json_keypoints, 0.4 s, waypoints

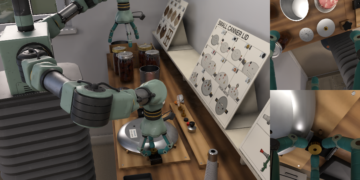R 398 -393 33, -1 0 -100, -14 -99 0, 31, tips 0 -24 133, 20 12 133, -20 11 133. L 459 160 299, 0 0 -100, 0 -100 0, 142, tips 0 82 147, 71 -41 147, -71 -41 147. Base. Camera 129 -1177 673, 24 87 -43, 96 -29 -5
{"right": {"points": [398.4, -393.1, 152.7, 401.4, -368.2, 32.7, 394.2, -418.4, 32.8], "thumb": [0.0, -23.8, 132.8], "index": [20.1, 11.6, 132.8], "middle": [-19.9, 11.5, 132.8]}, "left": {"points": [459.4, 160.0, 418.8, 459.2, 79.2, 298.6, 459.2, 241.3, 298.9], "thumb": [0.0, 82.0, 146.6], "index": [71.1, -41.0, 146.5], "middle": [-71.1, -41.0, 146.5]}, "base": [0.0, 0.0, 0.000]}

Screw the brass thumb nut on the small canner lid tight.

{"right": {"points": [398.5, -393.1, 152.9, 377.9, -378.4, 32.8, 418.6, -408.7, 32.9], "thumb": [0.0, -23.9, 132.9], "index": [20.0, 11.6, 132.8], "middle": [-19.3, 10.8, 132.2]}, "left": {"points": [459.5, 160.1, 418.7, 459.3, 79.1, 298.6, 459.3, 241.2, 298.8]}, "base": [0.0, -0.2, 0.000]}
